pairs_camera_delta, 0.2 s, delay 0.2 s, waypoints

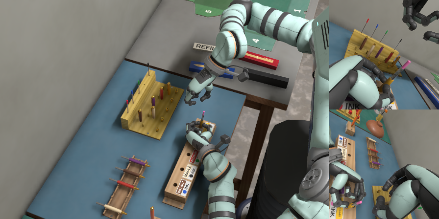R 96 -20 1277, 0 63 78, -90 34 -27, 6, tips 14 26 90, 15 53 92, 6 37 62. L 114 41 1351, 31 -59 75, 95 18 -26, 0, tips 14 -30 90, 15 -48 92, 6 -37 54. Base. Camera 1999, 0 -62 -78

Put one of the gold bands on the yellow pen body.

R: position x=-2 y=-3 z=-3 rotation rx=+0.1 ry=-1.1 rz=-1.7 grip=-1 thumb thumb_x=+0 thumb_y=+1 thumb_z=+0 index index_x=+0 index_y=+0 index_z=+0 middle middle_x=+0 middle_y=+0 middle_z=+0 | L: position x=+1 y=+0 z=-1 rotation rx=+0.2 ry=+0.0 rz=-0.2 thumb thumb_x=+0 thumb_y=-1 thumb_z=+0 index index_x=+1 index_y=+6 index_z=-4 middle middle_x=+0 middle_y=+0 middle_z=+1 | base forward=+0 left=+0 turn_left=+0.0
